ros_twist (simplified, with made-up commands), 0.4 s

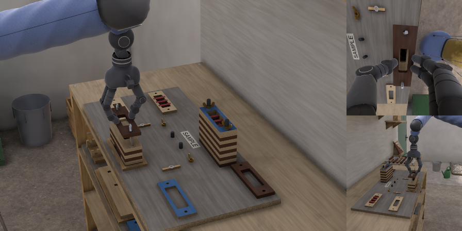R 612 -126 165, -3 4 -100, -100 1 3, 33, tips 0 -28 177, 15 28 178, -15 28 179. Base. Camera 200 -1721 1025, 30 83 -47, 93 -36 -3

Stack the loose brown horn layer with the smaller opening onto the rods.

twist: {linear: {x: -0.002, y: 0.003, z: -0.090}, angular: {x: -0.07, y: -0.07, z: 0.00}}
gripper: {position: 0.019}
thumb: {thumb_x: 0.000, thumb_y: 0.000, thumb_z: 0.000}
index: {index_x: 0.000, index_y: 0.000, index_z: 0.000}
middle: {middle_x: 0.000, middle_y: 0.000, middle_z: 0.000}
cmd_vel: {linear: {x: 0.000, y: 0.000}, angular: {z: 0.000}}
